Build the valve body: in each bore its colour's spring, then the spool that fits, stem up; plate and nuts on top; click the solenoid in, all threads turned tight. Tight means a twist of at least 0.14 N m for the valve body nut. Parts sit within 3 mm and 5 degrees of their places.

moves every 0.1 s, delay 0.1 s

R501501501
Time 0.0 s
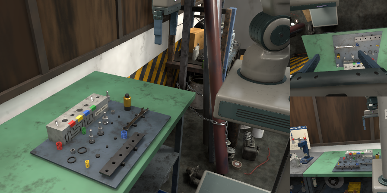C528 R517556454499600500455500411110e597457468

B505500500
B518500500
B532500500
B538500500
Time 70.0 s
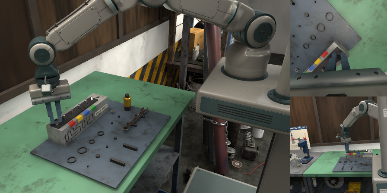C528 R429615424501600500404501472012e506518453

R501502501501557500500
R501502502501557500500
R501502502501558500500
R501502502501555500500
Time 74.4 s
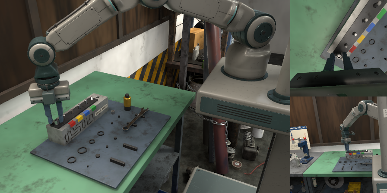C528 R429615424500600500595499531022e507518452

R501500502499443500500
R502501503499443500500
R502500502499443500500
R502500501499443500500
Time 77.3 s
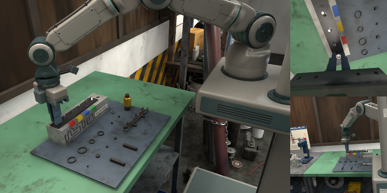C528 R429615424501600500570499429012e508518447

R501501501501557501500
R501501501501557501500
R500501501501558500500
R500501501500558500500
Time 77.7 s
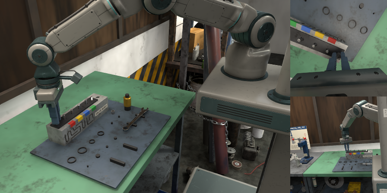C528 R430615424501600500484500401012e510520440

R501501501501557501500
R501501502501557501500
R501501502501557500500
R501501502501557500500e500522485
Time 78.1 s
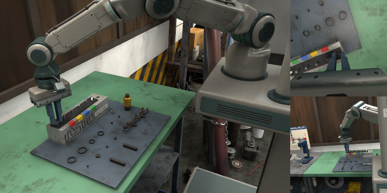C528 R429615424500600500422500437012e511521437

R501501502501558501500
R501501502501558500500
R501501502501557500500
R502501502501557500500
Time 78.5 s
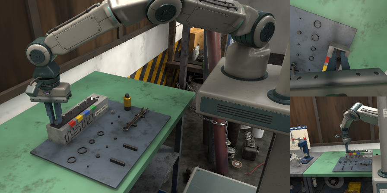C528 R429615424501600500401501516012e513523433

R502501502501557500500
R502501502501557500500
R502501502501558500500e501522489
R502501502501552500500
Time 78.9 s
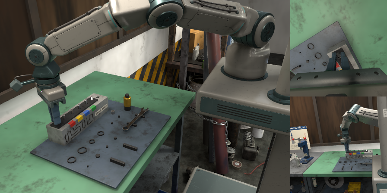C528 R429615424501600499446501584012e514525430

R502501502501532500500
hold
hold
R502501502500500500510
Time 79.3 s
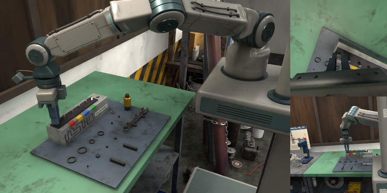C528 R429615424500600499492501600012e514528427

hold
hold
R502500501500485500500
R502500501500463500500
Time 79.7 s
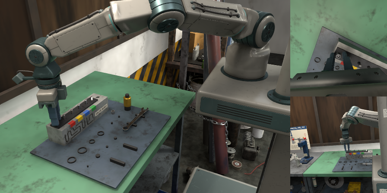C528 R429615424501600499492501600022e514528427

R501499502500448501500
R501499502499443500500
R501500501499442500500e495509505
R501500501499443500500
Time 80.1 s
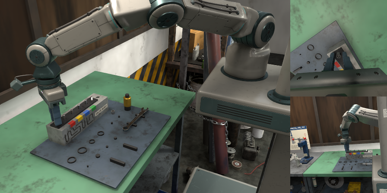C528 R429615424500600500433500574022e514525430

R502500501499443500500
R502500502499443500500
R501500502500442500500
R501500502500442500500
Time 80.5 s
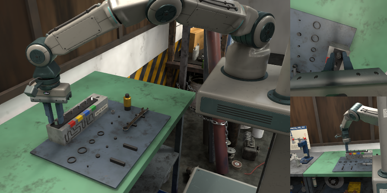C528 R429615424500600500400500500022e513523433

R501500501499443500500
R502500502499443500500
R502500502499443500500
R502501501499443500500e493513503
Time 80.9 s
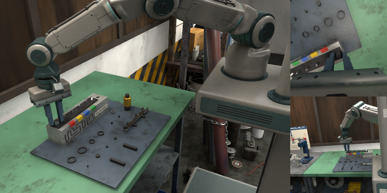C528 R429615424500600500434500425022e511520438

R501500501499443500500
R502500500500443500500
R501500502500443500500
R502501502499442500500
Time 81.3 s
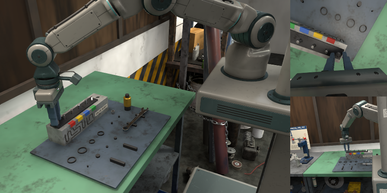C528 R429615424500600500521500402022e509519443

R502501502499443500500
R502500501499443500500
R502500501500443500500
R501500502500443500500
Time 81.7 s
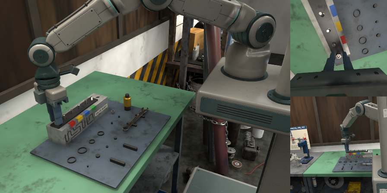C528 R429615424500600500581499442022e508518447

R502501501499443500500
R501501502499443500500e495515501
R502501502499442500500
R502500501499442500500
